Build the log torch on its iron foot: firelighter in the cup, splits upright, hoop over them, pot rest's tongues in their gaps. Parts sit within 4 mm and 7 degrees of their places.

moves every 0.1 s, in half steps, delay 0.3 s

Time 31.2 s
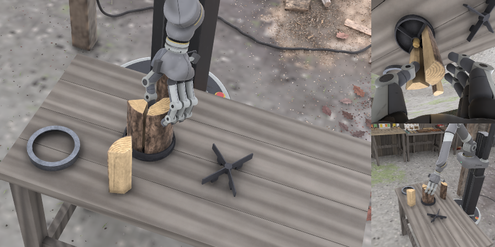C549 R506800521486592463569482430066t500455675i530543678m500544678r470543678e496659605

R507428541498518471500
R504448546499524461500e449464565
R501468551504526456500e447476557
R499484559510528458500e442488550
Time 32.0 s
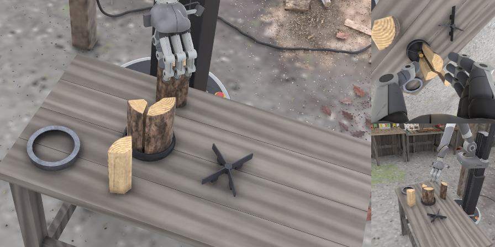C549 R510775539513593465535463414066t500455675i530544678m500543678r470543678e482643630

R494538579547536474500
R496540576538526485500
R497534563525516493500
R497516533
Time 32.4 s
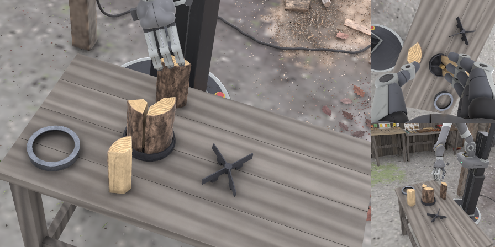C549 R509780555530594482504480402066t500455675i530544678m500543678r470543678e470645634

R498504508
R500502500502500501500
hold
hold
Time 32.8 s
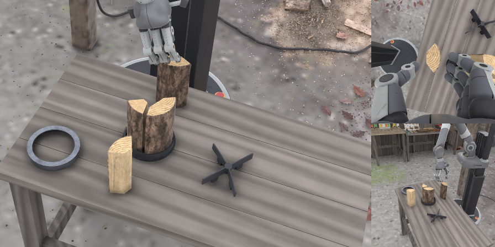C549 R508786568536593496490499401066t500455675i530544678m500543678r470543678e466647633

R505516498
R514536496
R518548496
R519548499
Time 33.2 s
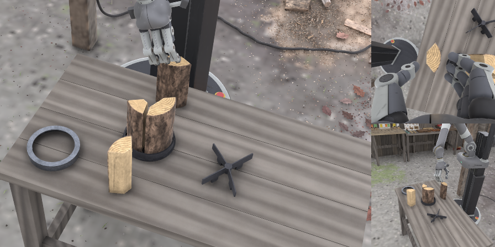C549 R508787568535593496489500401066t500455675i530544678m500543678r470543678e467647633

R516542500
R513534498
R508518498
hold
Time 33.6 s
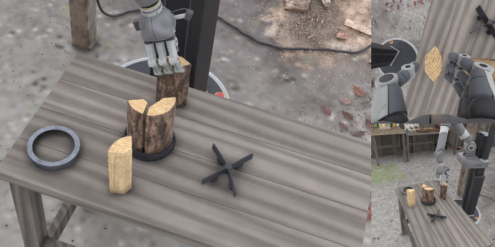C549 R512797567536593497490500401066t500455675i530544678m500543678r470543678e465652625

hold
hold
hold
Rt500505501i500495500m500495500r500495500
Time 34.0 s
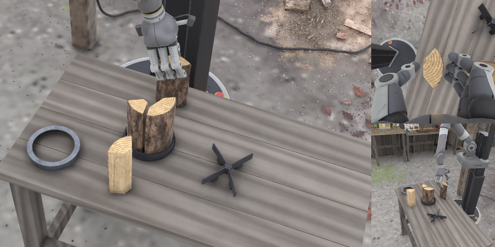C549 R514800567535593496490500401066t500455675i530544678m500543678r470543678e465655621

hold
Ri500495500m500495500r500495500
Rt500505500i500495500m500495500r500495500
Rt500505500i500495500m500495500r500495500
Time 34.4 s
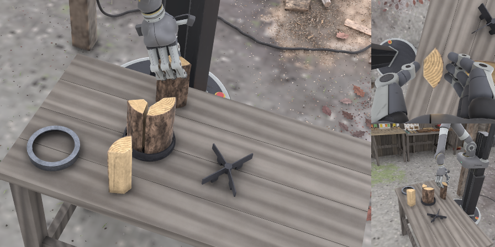C549 R513800567535593496489500401064t500455675i530543678m500543678r470542678e465655621

Rt500505500i500494500m500495500r500495500
Rt500505500i500494500m500495500r500495500
Rt500505500i500494500m500495500r500495500
Rt500506500i500494500m500501500r500495500
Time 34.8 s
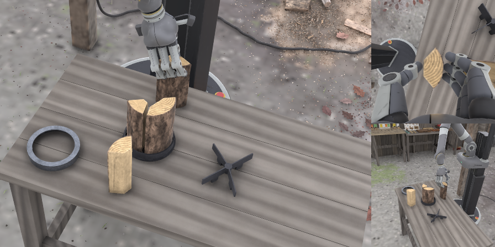C549 R513800567535593496490500401051t500462676i530536678m500536678r470535678e465655621

Rt500501500i500494500m500501500r500495500
Ri500494500r500495500
Rt500506498i500497499m500497499r500498499
Rt500518495i500493498m500491498r500493498
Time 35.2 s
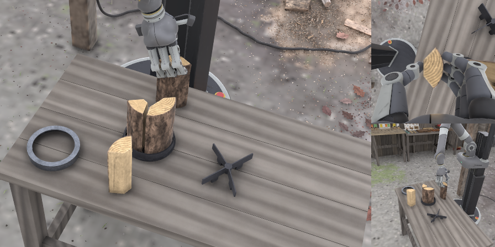C549 R513800567535593496490500401045t500466676i530529678m500534678r470529678e465655621

Rt500528490i500488496m500486497r500488496
R497484501500504500500t500530488i500486495m500485496r500486495
R494456499500512500500t500529489i500485495m500484496r500485495
R486444497500528500500i500484495
R476452493500546500500
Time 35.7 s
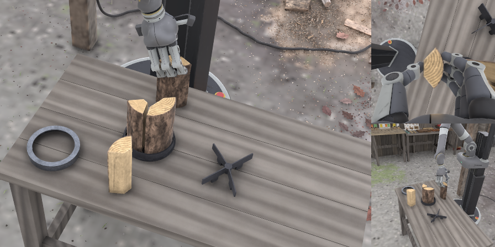C549 R514800567535593496490500401042t500468676i530527678m500533678r470528678e465655621

R472468489500558500500
R468480487500562500500
R470484488498560499500
R472484489500560500500
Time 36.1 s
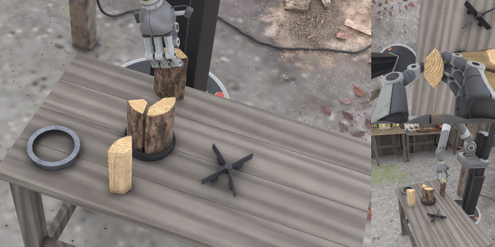C549 R510791566534594489468500405041t500469675i530527678m500533678r470528678e469647630

R475486483500560500500
R480488475500560500500
R483492474500558500500
R484494475499554502500e553492491
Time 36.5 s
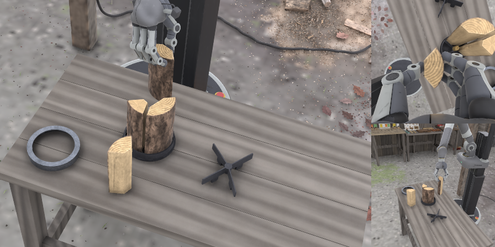C549 R503787563525593475428500430041t500469675i530527678m500533678r470528678e477641636

R486494476499550502500e552496490
R488494477500544500500e555498488
R489496478500542500500e558500487
R488496480499542502500e558502487
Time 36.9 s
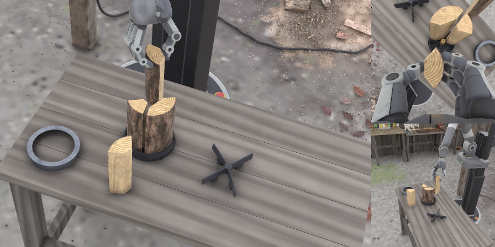C549 R499785557512593466405500468041t500469675i530527678m500533678r470528678e488639635

R488498481501540503500e559506485
R488498480502542501500e560508483
R488498477500544500500e561512482
R486498472499552502500e564516476
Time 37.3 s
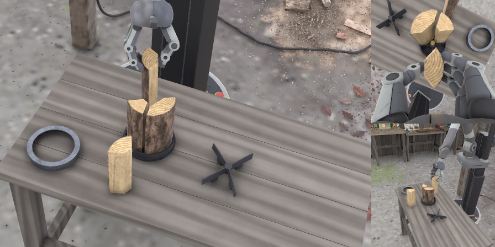C549 R496785552500593464400501501041t500469675i530527678m500533678r470528678e499639632

R482500467499556502500e565524470
R477506459499550502500e558532462
R475512458501538503500e541534459
R481510473501522503500e524524470
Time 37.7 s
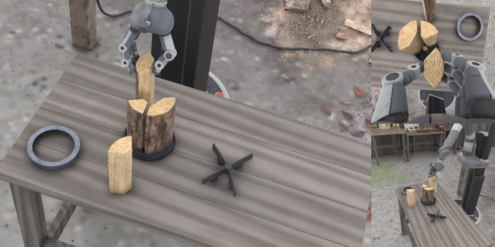C549 R493785546488594467407501536041t500469675i530527678m500533678r470528678e512641628

R491504488500510500500e512512486
Re505504496
hold
hold
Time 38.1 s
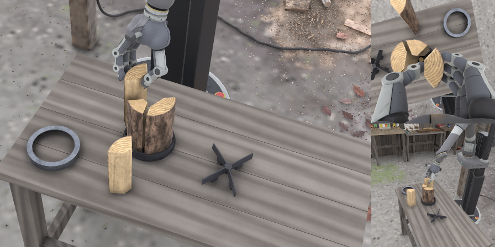C549 R488787538478594472421500561041t500469675i530527678m500533678r470528678e520647620

hold
R507504495499500502500
R514510487501502503500
R515514486502502504500
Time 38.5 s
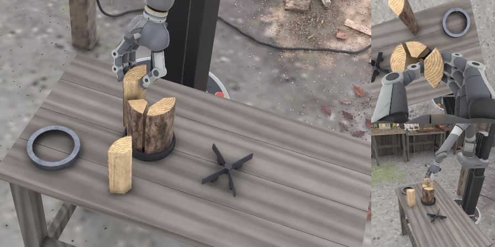C549 R488787538478594472422500562041t500469675i530527678m500533678r470528678e521648620

R510516490
R504520498500502500500
R500522500
R500524500500500500500
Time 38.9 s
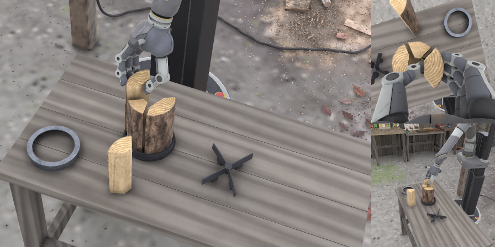C549 R490790535476593473422498563041t500469675i530527678m500533678r470528678e525650617

R500524500
R499524502
R500522500
R500512500
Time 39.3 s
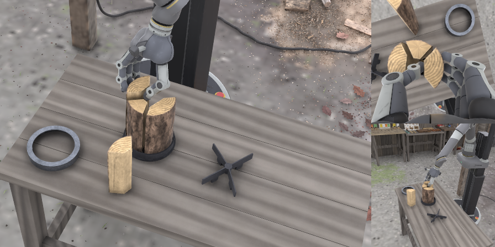C549 R491795535476593474423498564041t500469675i530527678m500533678r470528678e526654614

hold
hold
Rt500521493i500488496m500487497r500488497
Rt500507498i500496499m500496499r500496499
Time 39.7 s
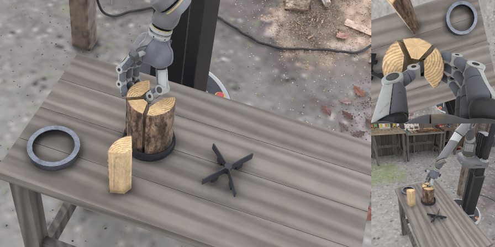C549 R491799535476593474423498564041t500469675i530527678m500533678r470528678e527656611

Rt500499500i500501500m500501500r500501500
Rt500498500i500502500m500502500r500502500
Rt500497500i500503500m500503500r500503500
Rt500496500i500504500m500504500r500504500
Rt500494500i500508500m500505500r500507500
Rm500502500
Rm500499500
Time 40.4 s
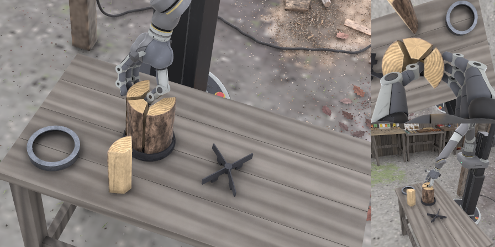C549 R491799535476593474423498564047t500466675i530530678m500536678r470531678e526656611

R500500500
R502496501
R504470505
R507442508
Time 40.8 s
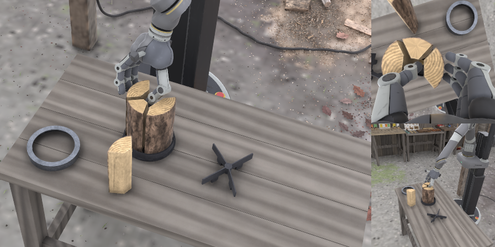C549 R491799535476593474423498564054t500461675i530537678m500538678r470537678e527656611

R509420508
R507412499e486458554
R505422480499502497500e481470538
R499442461498504496500e486488513
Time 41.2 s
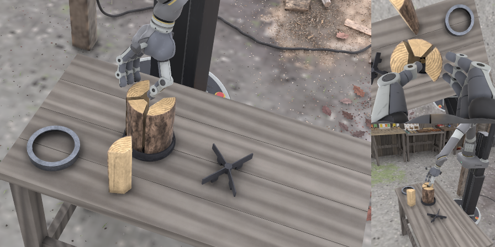C549 R492790536476593473423498564054t500461675i530538678m500538678r470537678e527652615

R495466440496504495500
R491486422496504495500
R485508409494504494500
R483524401494504494500
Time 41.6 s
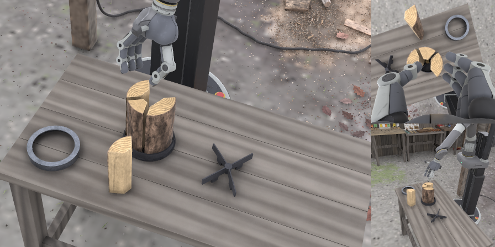C549 R492775530477593472424501565054t500461675i530538678m500538678r470537678e524646623

R480536397494504494500
R481540400492504493500
R483538412494504494500
R487530430
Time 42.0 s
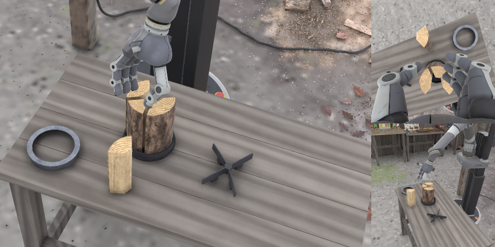C549 R489777510480593470426506567054t500461675i530538678m500538678r470537678e521654611

R495516460497500498500
hold
R499498502
hold
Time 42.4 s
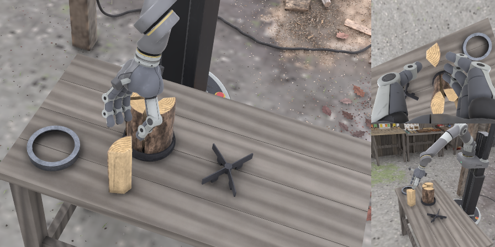C549 R486784493482593469428509569054t500461675i530538678m500537678r470537678e516669597

R498504499t500495500i500504499m500504500r500504500
R494518494t500494500i500506499m500506500r500506500
R490536490i500505500
R487548486
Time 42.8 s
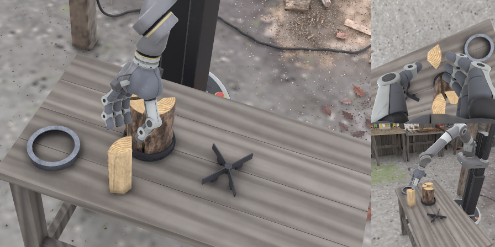C549 R486785491482593468428510569054t500461675i530538678m500538678r470538678e516670597

R486550485
R488544489
R491534492
R493520496
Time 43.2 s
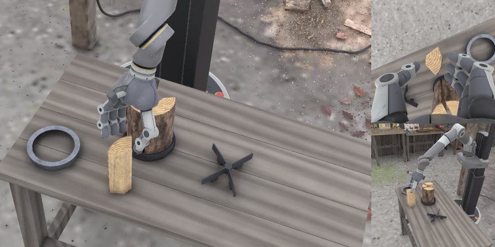C549 R484793489482593468428510569065t500455675i530543678m500543678r470543678e514675593

R497506498
hold
hold
Rt500504501i500496500m500496500r500496500
